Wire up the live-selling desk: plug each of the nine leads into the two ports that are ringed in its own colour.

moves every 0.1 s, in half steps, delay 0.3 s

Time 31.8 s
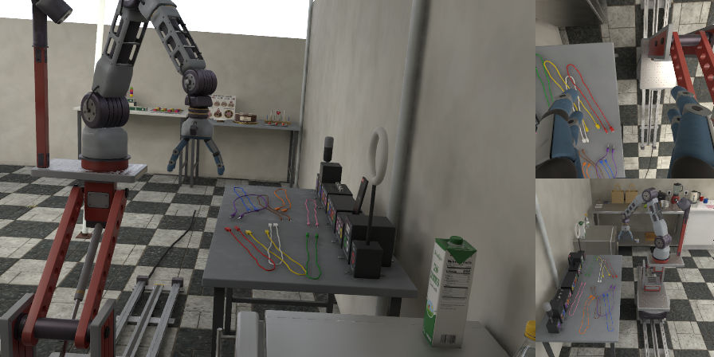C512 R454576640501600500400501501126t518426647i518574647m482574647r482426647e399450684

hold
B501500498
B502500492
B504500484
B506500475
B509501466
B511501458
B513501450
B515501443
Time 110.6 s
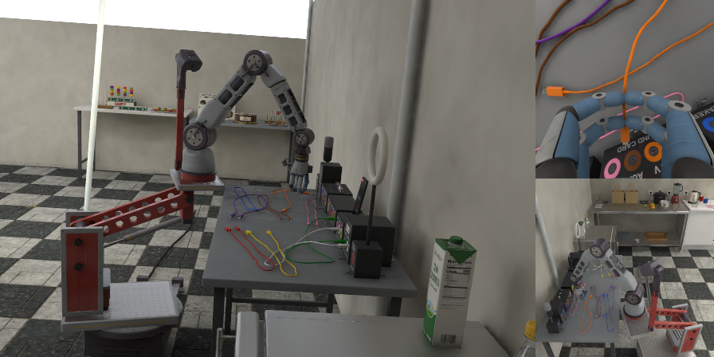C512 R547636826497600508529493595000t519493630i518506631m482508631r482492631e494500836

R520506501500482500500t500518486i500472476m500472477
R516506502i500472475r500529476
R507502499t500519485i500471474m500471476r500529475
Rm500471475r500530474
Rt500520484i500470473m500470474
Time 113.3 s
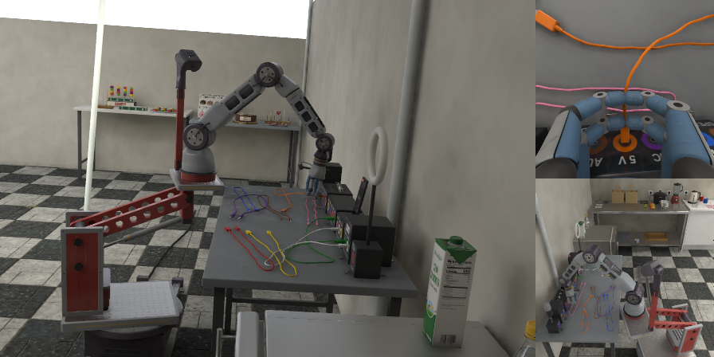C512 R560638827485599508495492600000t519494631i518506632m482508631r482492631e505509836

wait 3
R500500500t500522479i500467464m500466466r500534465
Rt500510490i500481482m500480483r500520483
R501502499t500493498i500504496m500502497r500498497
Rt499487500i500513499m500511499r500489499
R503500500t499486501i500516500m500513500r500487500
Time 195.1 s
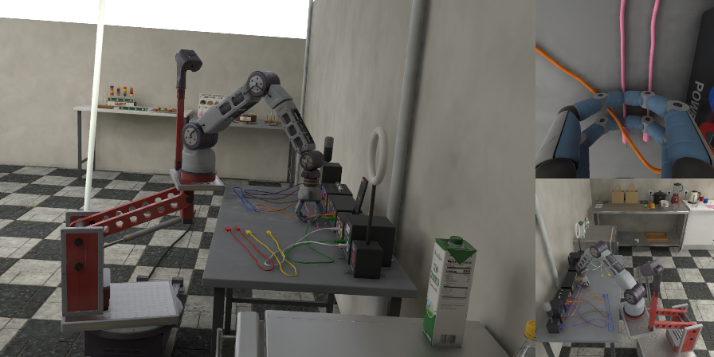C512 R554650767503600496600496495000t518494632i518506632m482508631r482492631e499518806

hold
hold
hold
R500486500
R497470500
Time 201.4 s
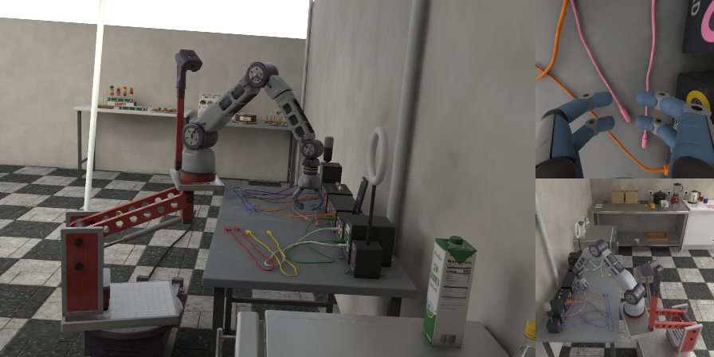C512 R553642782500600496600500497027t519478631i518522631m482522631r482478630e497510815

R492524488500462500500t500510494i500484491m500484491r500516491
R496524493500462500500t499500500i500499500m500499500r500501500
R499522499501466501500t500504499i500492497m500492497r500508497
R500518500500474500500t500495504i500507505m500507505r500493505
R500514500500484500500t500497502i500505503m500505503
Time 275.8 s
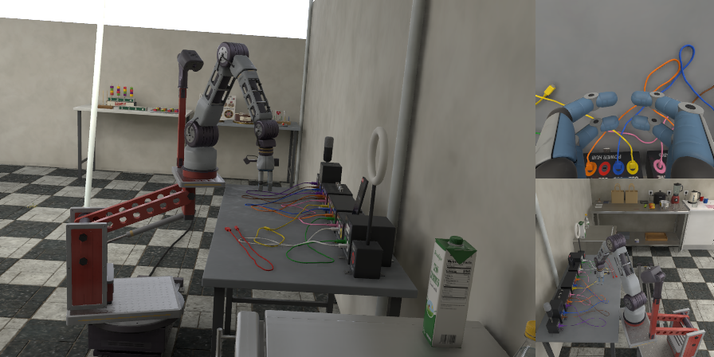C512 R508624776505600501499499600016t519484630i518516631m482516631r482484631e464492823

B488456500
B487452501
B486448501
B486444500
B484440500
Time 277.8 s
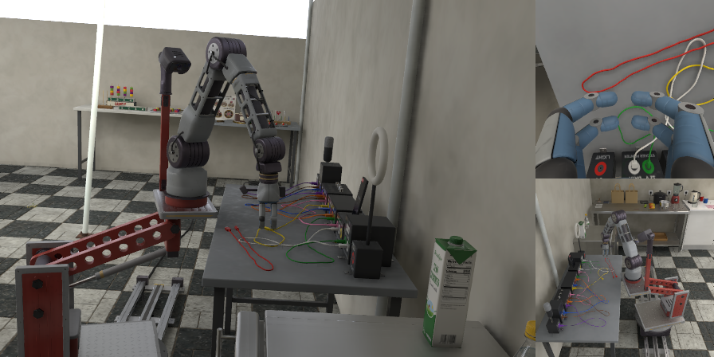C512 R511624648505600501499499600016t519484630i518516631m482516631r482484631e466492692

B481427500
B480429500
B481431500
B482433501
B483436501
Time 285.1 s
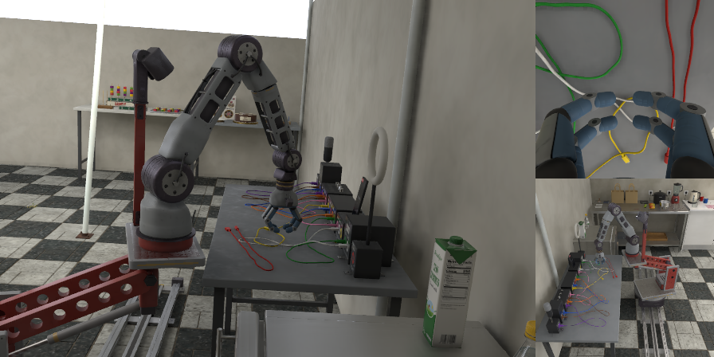C512 R522635687500600500404500470020t519482630i518518631m482518631r482482631e480493660

R507518596500464500500
R506518583499468497500
R503520565499476497500
R501518545499482497500
R500510523
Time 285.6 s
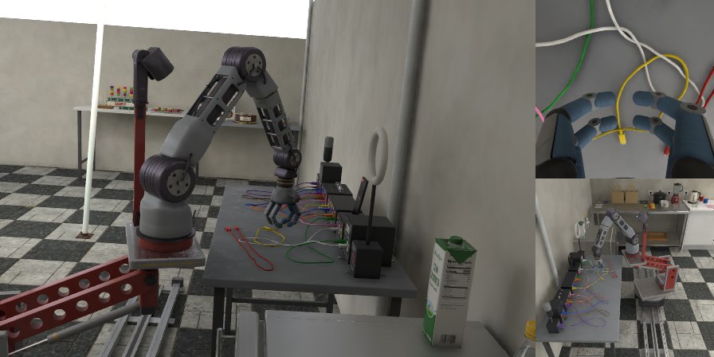C512 R523640714500600499420500440020t519482630i518518631m482518631r482482631e483501675

hold
hold
hold
hold
hold
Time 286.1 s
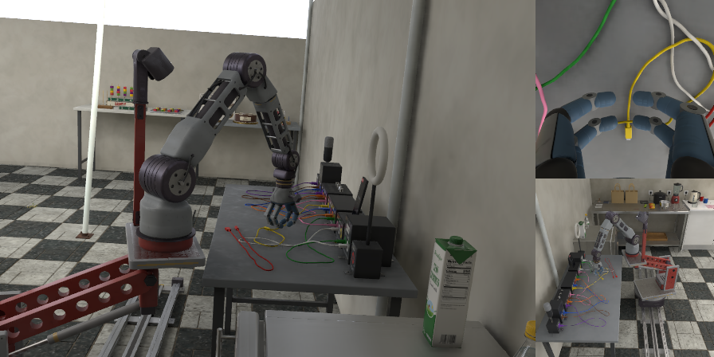C512 R523642719501600499423500436020t519482630i518518631m482518631r482482631e483503679

R493512500502504501500
R488524500502510504500
R487534502502514504500
R493532500502514501500
R496528500
R497520501
R497512505
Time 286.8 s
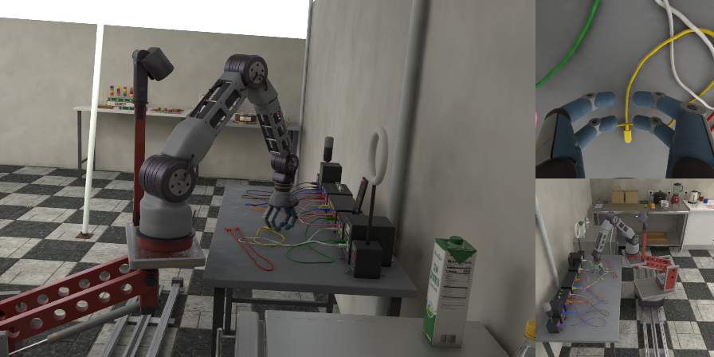C512 R521647719500600500419500441020t519482630i518518631m482518631r482482631e485506681

R492506509500498500500
R490500513
R489500514500496500500
R490500517500496500500
R488500516500494500500
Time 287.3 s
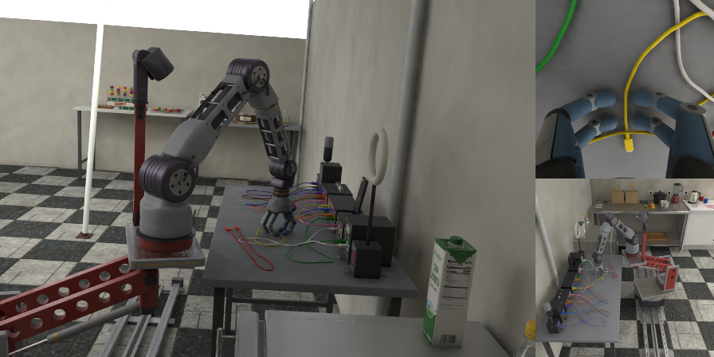C512 R519650720500600500418500442020t519482630i518518631m482518631r482482631e486508684

R489498514
R491498511
R496500507500498500500
hold
hold
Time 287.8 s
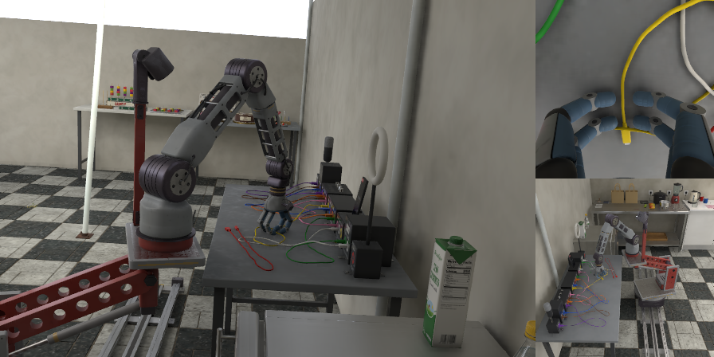C512 R517650723500600500420500440020t519482630i518518631m482518631r482482631e484508685

hold
hold
R499500502
hold
R501502503
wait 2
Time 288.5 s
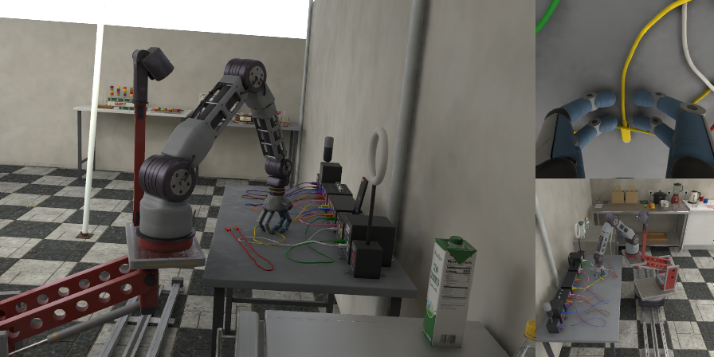C512 R516650724500600500421500439020t519482630i518518631m482518631r482482631e484508686

hold
R497500505500498500500
R495500509500494500500
hold
hold
hold
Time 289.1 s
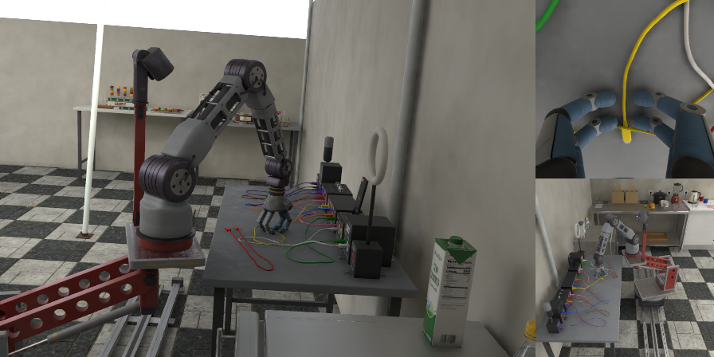C512 R516651725500600500421500438020t519482630i518518631m482518631r482482631e483508686

R500496500500502500500
R499494502500504500500
R498494503
R498496503
R498498503
R498500503
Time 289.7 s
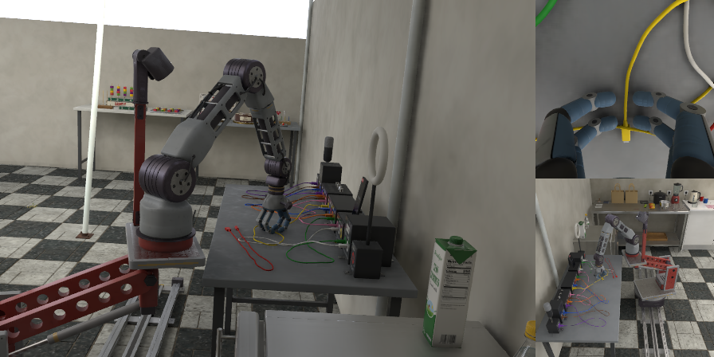C512 R515650726500600500421500438020t519482630i518518631m482518631r482482631e483508686

R498502503
R499502502
R499504502
R499504502
R500504500
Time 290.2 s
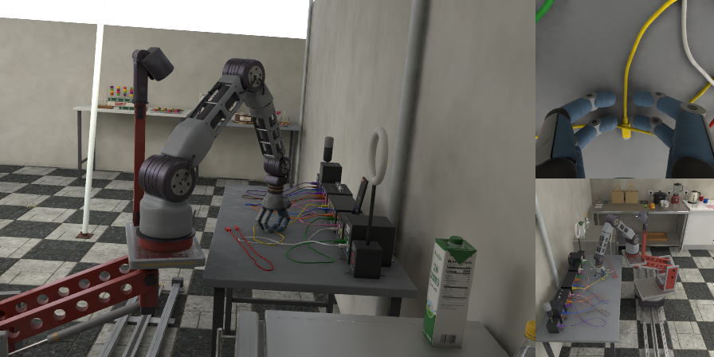C512 R515650727500600500421500438020t519482630i518518631m482518631r482482631e482508687

hold
hold
hold
Rt500504500i500496500m500496500r500504500
Rt500506500i500495500m500494500r500505500
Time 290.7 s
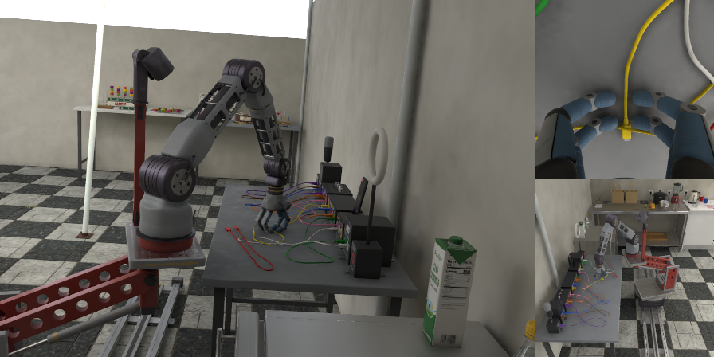C512 R515650727500600500421500438019t519482630i518517631m482518631r482482631e483508687

Ri500495500r500505500
Rt500504500i500495500m500494500r500505500
Rt500503500i500495500m500494499r500505500
Ri500495500m500494499r500505500
Rt500503500i500495500m500494500r500505500
Rt500504500i500495500m500495500r500505500
Rt500504500i500495500m500500499r500500499
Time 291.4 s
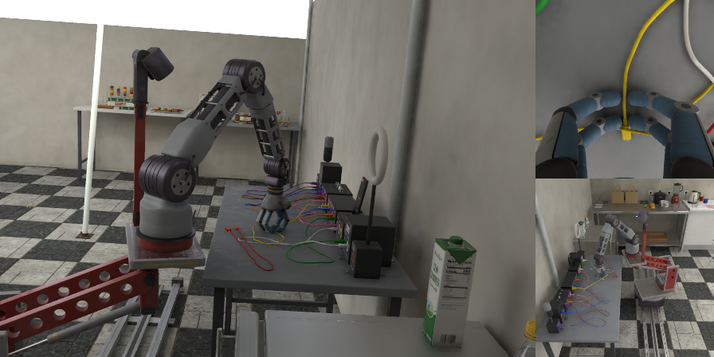C512 R515650727500600500421500438005t519489631i518511631m482510631r482489631e483508687

Rt500504500i500495500m500501499r500500499
Rt500504500i500494499
Rt500503500i500498499
Rt500504497i500492495m500493497r500507497
Rt500505496i500491494m500492496r500508496
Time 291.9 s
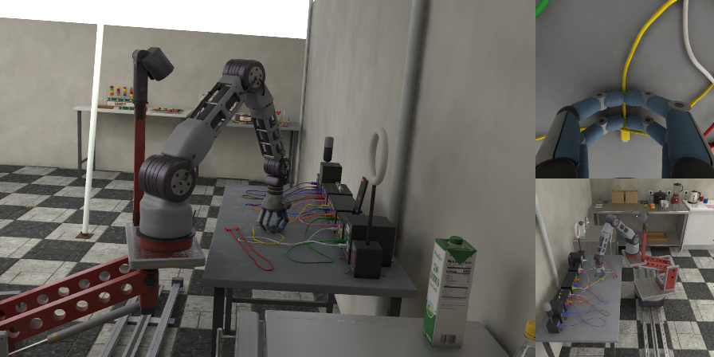C512 R515650727500600500421500438000t519493631i518506632m482509631r482491631e483508687

Ri500490494m500491496r500508496
Rt500506495i500489493m500491495r500509495
R501502498500502500500t500507495m500490494r500510494
R506500490498508499500i500488492m500489494r500511494
R516500477497514498500t500508494i500487491
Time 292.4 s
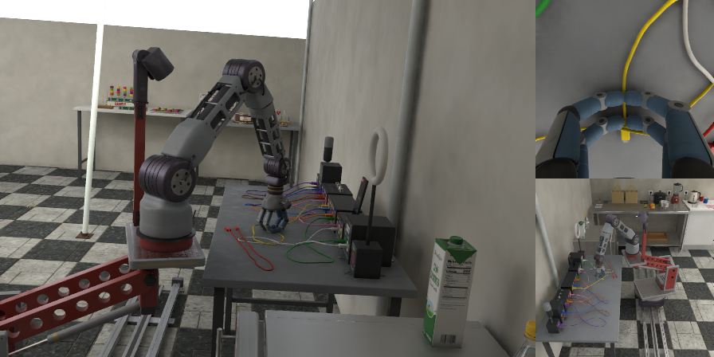C512 R515650727500600500421500438000t519493632i518506632m482508631r482491631e483508687

R526496462495522497500i500486491m500488493r500512493
R532494452495528497500t500509494i500485490m500487492r500513492
R534492444493532496500
R535494442493530496500t500510493i500484489m500486491r500514491
R529494449493526496500i500483488m500485490r500515490
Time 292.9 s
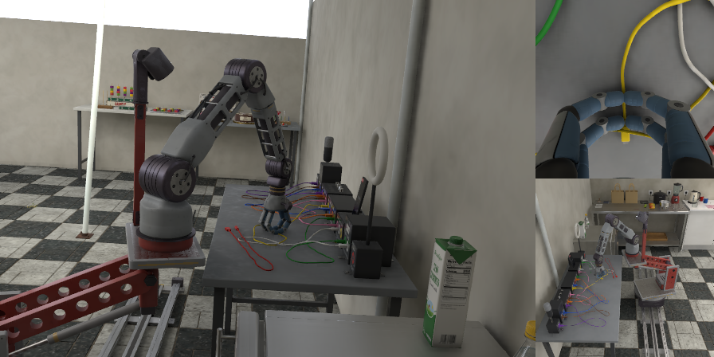C512 R519650721501600497415500448000t519493631i518506632m482508631r482491631e485507684

R520496460494520499500t500511492m500484490r500516490
R512498477496512500500i500482487m500484489r500517489
Rt500512491i500481486m500483488
Rm500482488r500518488
Rt500513490i500480484m500481487r500519487
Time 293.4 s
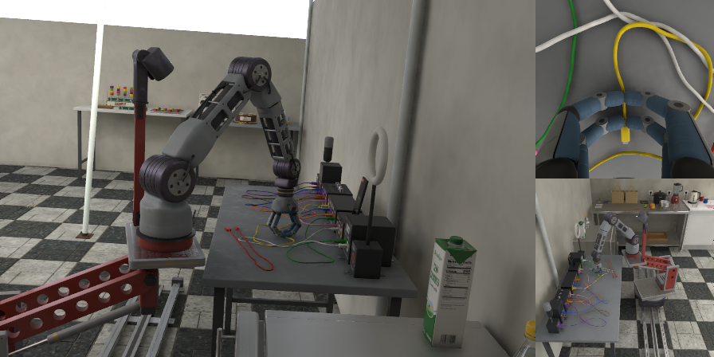C512 R526648709502600492405500469000t519493631i518506632m482508631r482491631e488506679

Ri500479484
R500496500t500514490i500478483m500480486r500520486
R500490500t500514489m500479485r500521485
R500484500500506500500t500515489i500477482
R501478498500518500500t500515488i500476481m500478484r500522484
R504474498500532500500t500516488i500476480m500477483r500523483
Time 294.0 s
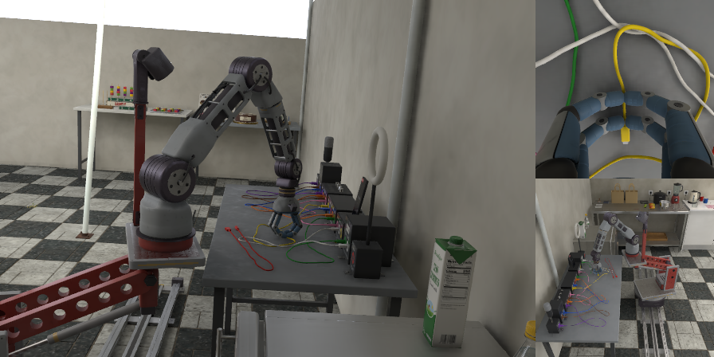C512 R526648708502600492405500469000t519493631i518506632m482508631r482491631e488506679

R508468498500546500500i500475479m500477482
R514466497500558500500t500517487i500474479m500477482r500524482
R518460494498566499500i500474478m500476481r500524481
R523462489498570499500t500518486i500473477r500525481
R530464481500572500500i500472476m500475480r500525480
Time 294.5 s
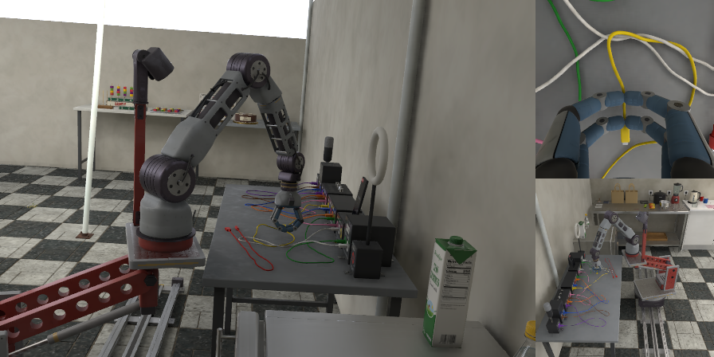C512 R528641708500600491400500499000t519493631i518506632m482507631r482492631e486503675

R539472470500572500500t500519485m500474479r500526479
R542484462499572502500i500471475
R546498463499572502500t500519484i500471474m500473478r500527478
R550508467499572502500t500520483i500470473m500473477r500528477
R551512477498572499500i500470472m500472476r500528476
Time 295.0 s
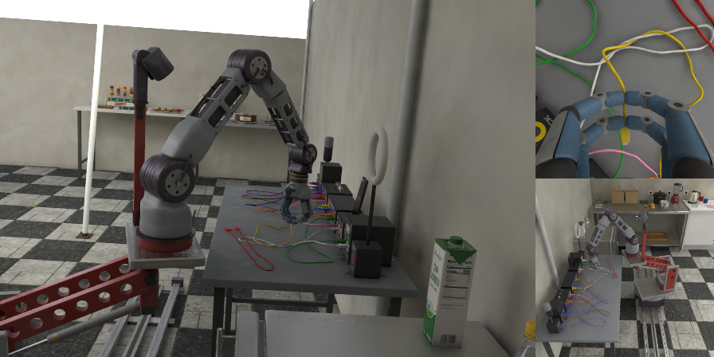C512 R537633701493600493422499562000t519493631i518506632m482507630r482492630e488501669

R547514484498572499500i500469471r500529475
R543514491500570500500t499521482m500471475
R539514493500564500500i500468470m500471474r500530474
R533512496500554500500t500522481i500468469m500470473r500530473
R527510498501540498500t500522480i500467468
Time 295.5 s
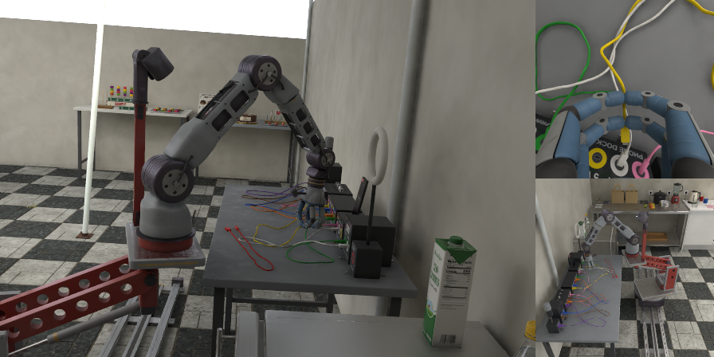C512 R547636697490599497467500595000t519493631i518506632m482507630r482492630e497506665

R523508500501526498500t500523480i500467467m500469472r500531472
R519506500500512500500t500523479i500466466m500469471r500532471
R512504500i500466465m500468470r500532470
R505502499t500524478i500465464m500468469
Rm500467469r500533469
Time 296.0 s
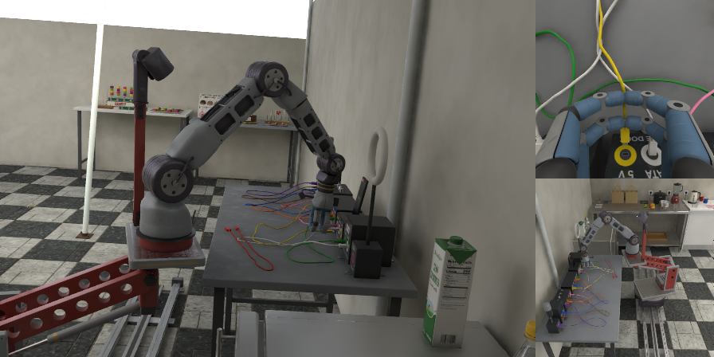C512 R554638697490599501499499600000t519494631i518506632m482507630r482492630e502509664

Rt500524477i500464463m500467468r500533468
Rt500525477i500464462m500466467r500534467
Rt500525476i500464461m500466466
Ri500464460r500535466
Rt499526475i500463459m500465465r500535465
Rm500465464r500535464
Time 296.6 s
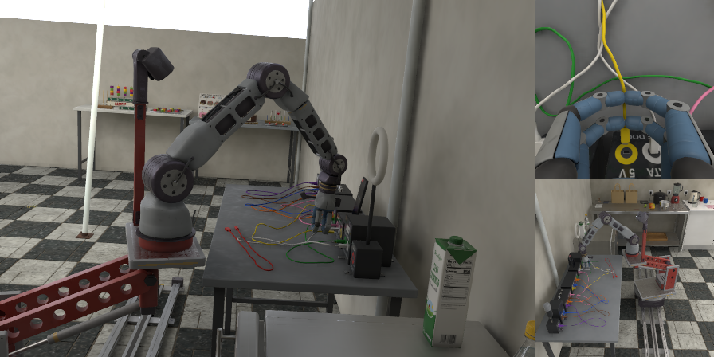C512 R555638697490599501498499600000t519494632i518506632m482507630r482492630e502510664

Rt499527474i500463457m500465463r500536463
hold
hold
R512502500502498504500m500464463
R521502501505496508500
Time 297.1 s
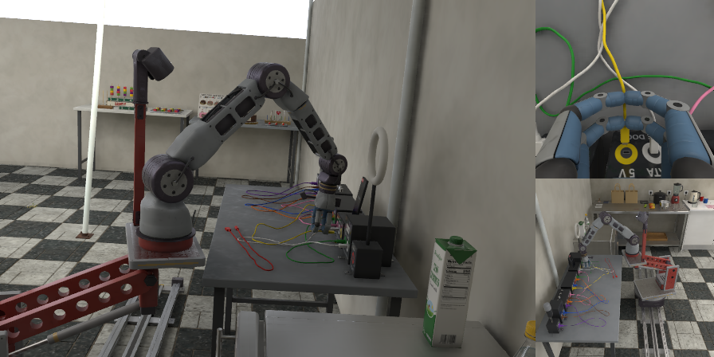C512 R555638697490599501498499600000t518494632i518506632m482507630r482492630e502510664

R523502500506496506500
R516500500
R514502499
R512500500
R512500500499500497500
R518500502500500493500
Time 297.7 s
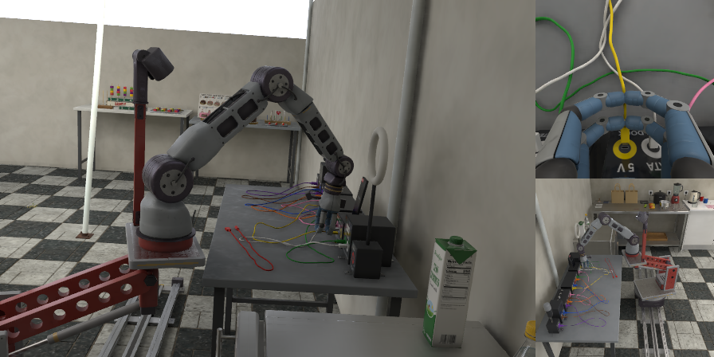C512 R559639697486599503496496600000t518494632i518506632m482507630r482492630e506513664

R525500501
R531498500501500494500
R532496501
Rm500464462
hold
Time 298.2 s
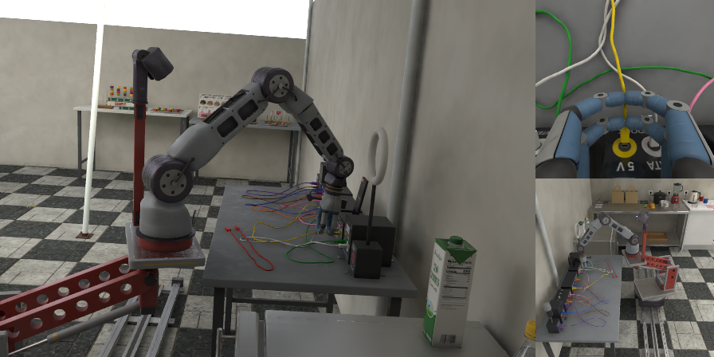C512 R560639697488599502496497600000t518494632i518506632m482507631r482492630e506513664

hold
hold
hold
R529496502501502498500
hold
hold
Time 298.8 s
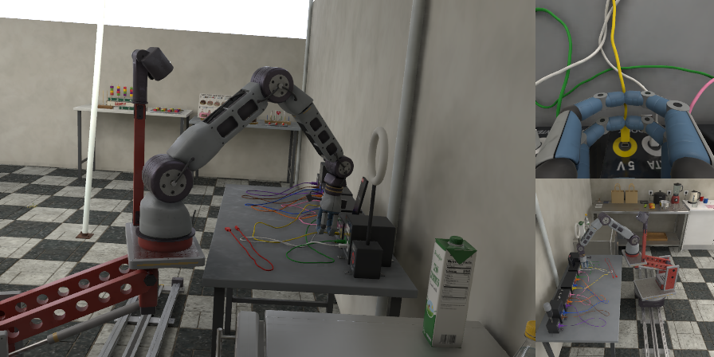C512 R560639697489599502496497600000t518494632i518506632m482508631r482492630e505513664

hold
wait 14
R523496500
R516496500
R504496500
R496496500i500463458m500465463r500535464
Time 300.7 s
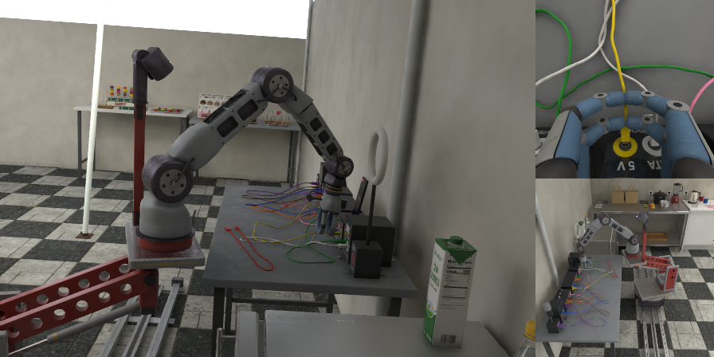C512 R560639697489599502496497600000t518494632i518506632m482508631r482492630e505513664

R488498500500502500500t501524477i500464462m500466467r500533468
R484500500t501523479i500466466m500468471r500532471
R488502500t500522480i500467468m500469473r500531473
Rt500520482i500469471m500472476r500528476
Rt500518484i500472475m500474479r500525480
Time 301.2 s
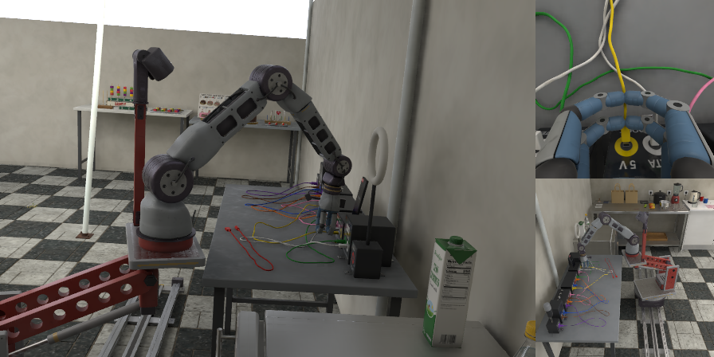C512 R558639697490599503497497600000t518494632i518506633m482507631r482492630e504511664

Rt500516487i500474479m500477483r500523484
Rt500514489i500477483m500480487r500520487
R502498501t500512491i500480486m500483489r500517489
R509498501498502499500t500512490i500479485m500482488r500518488
R513500501t500513489i500478484m500481487r500519487
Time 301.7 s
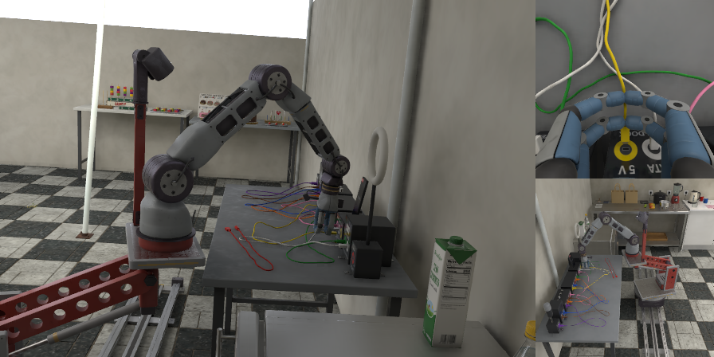C512 R557639697490599503497497600000t518494632i518506633m482507631r482492631e503511664

R513500501498502499500t500514489i500478483m500480486
R512500500i500477483r500520486
R512500500t500515488i500477482m500479485r500521485
R513502501500500500500i500476481m500478484r500522484
Rt500516487i500475480m500478483
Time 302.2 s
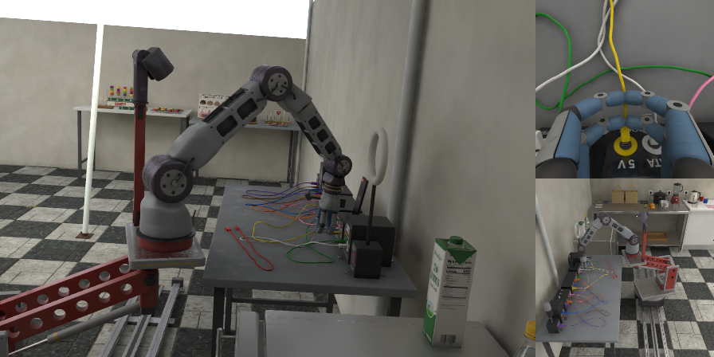C512 R559638697490600502498498600000t518494633i518506633m482507631r482492632e504512664

Rm500477483r500523483
Rt500517486i500474478m500476482r500524482
Rm500476481r500524481
Rt500518485i500473477m500475480r500525480
R513498498i500472476
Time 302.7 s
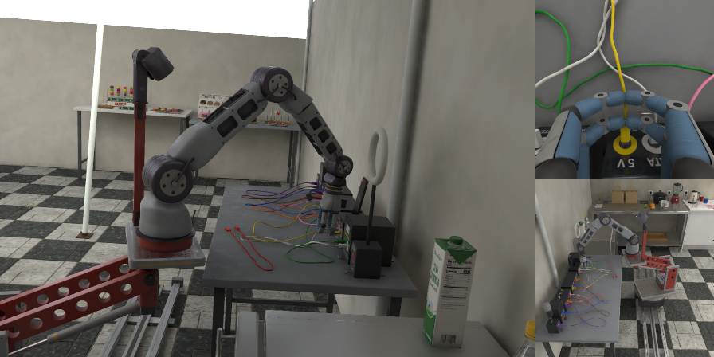C512 R560639697490599502499498600000t518494632i518506633m482507631r482492632e505512664

R517498499t500518484m500474479r500526479
R521498501t500519484i500471475
R523498500i500470474m500473478r500527478
Rt500520483i500470473m500472477r500528477
Rt500520482i500469472m500472476r500528476
Rt500521482i500469471m500471476r500529476
Rt500521481i500468470m500471475r500529475
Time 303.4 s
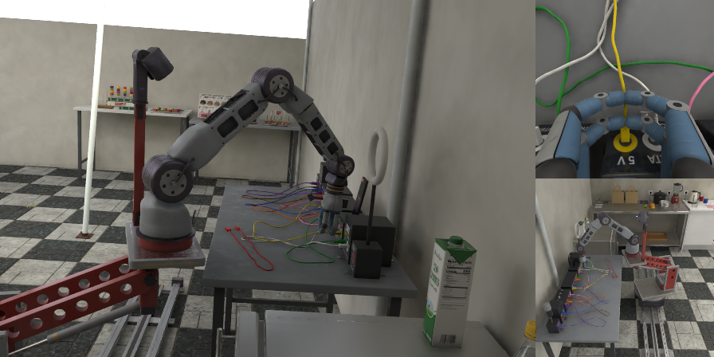C512 R561639697490599501498498600000t518494633i518506633m482507631r482492631e506513664

Rm500470474r500530474
Rt500522480i500467468m500470473r500530473
Rm500469473r500531473
R512498500t500523479i500467467m500469472r500531472
R504498500i500466466m500468471r500532471
R500498500t500523478i500466465m500468470r500532470
Rt500524477i500465464m500467469r500533469
R500500500i500465463m500467468
Rm500466468r500533468
Rt500525476i500464462m500466467r500534467
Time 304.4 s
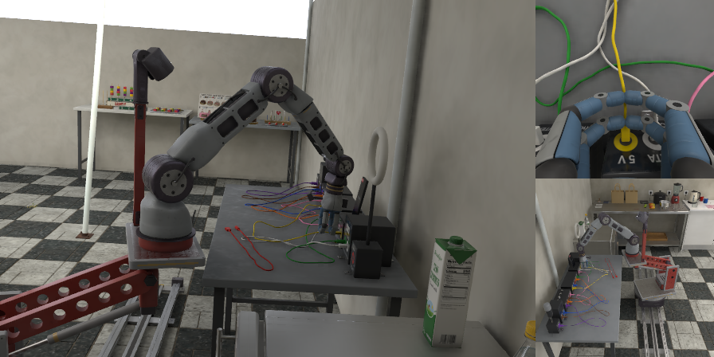C512 R561639697491600502498498600000t518494632i518506633m482507631r482492631e505512664

hold
Rt500518483i500472473m500474477r500526477
R501500498t500503493i500492490m500492492r500508492
Rt500491498i500508497m500507499r500493499
Rt500490498i500511497m500509499r500491499
R502500501t500490501i500513500m500510501r500490501
R500498500t500496501i500507501
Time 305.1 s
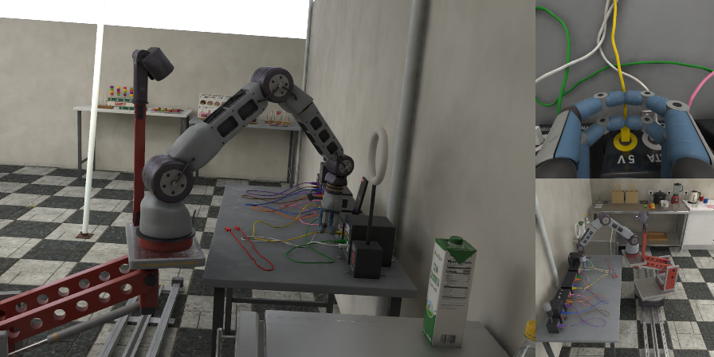C512 R561639697490600502498498600000t518493631i518506632m482508630r482492630e505513664

R495490501i500502501m500502501r500498501
R488480500500498500500t500501500r500501500
R481468500500490500500m500499500
R476464502500478500500
R460470508499464497500
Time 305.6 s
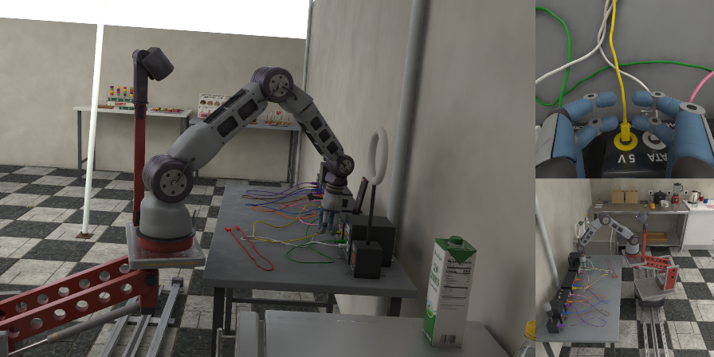C512 R560637697490600502498498600017t518483631i518517631m482517631r482483631e504511664

R442484514499454497500
R424492521500444496500
R414498525502436497500
R406502527502434497500
R406504527502434497500
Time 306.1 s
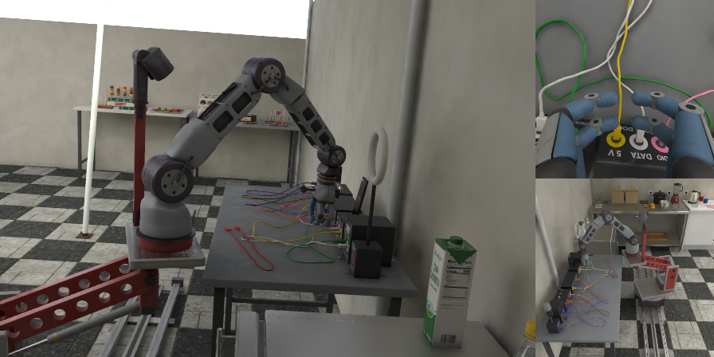C512 R549631699493600499467499594016t518484631i518516631m482517631r482484631e495503665

R403504528502434497500
R405504529504434498500
R403506528504434498500
R405508529504434498500
R405510529503434499500
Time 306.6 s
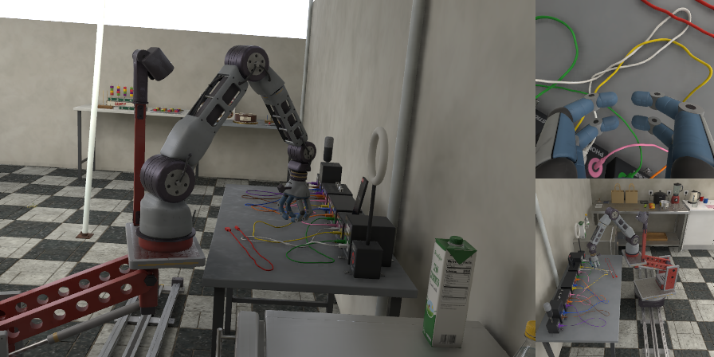C512 R527632705497600498424499565016t518484631i518516631m482517631r482484631e481496668

R406514527504434500500
R406516527504434500500
R412520526504434500500
R423524523504438500500
R437528518506446501500
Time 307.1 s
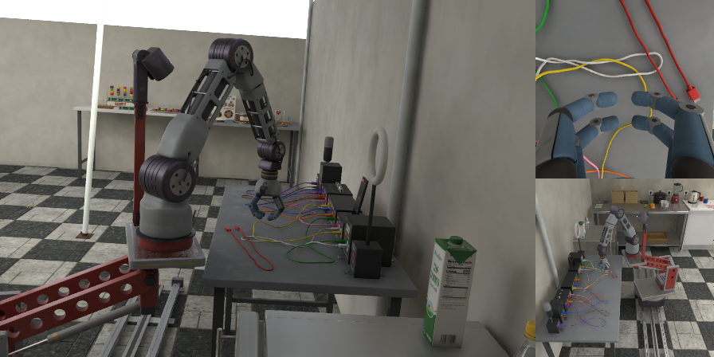C512 R503634712500600500401500512016t518484631i518516631m482517631r482484631e469493672

R455528512503458502500
R471524508503468502500
R485514505502482501500
hold
hold
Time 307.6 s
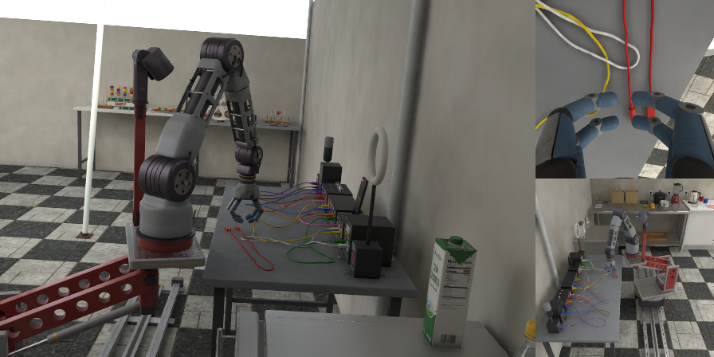C512 R487640717499600503406500466016t518484631i518516631m482517631r482484631e465494678

hold
R496512510498502503500t500499500i500501500m500501500r500499500
R491524518498502508500
R493534519496500510500
R496534510498500508500t500499500r500499500
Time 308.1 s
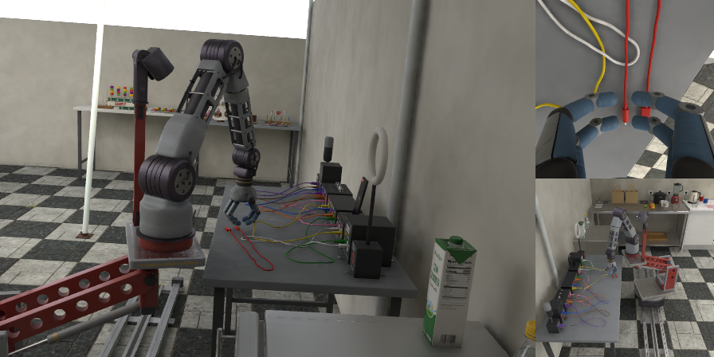C512 R486642718498600503408499462017t518484631i518516631m482517631r482484631e465495680

R500530504499500506500
R500522500
R500512500
hold
hold
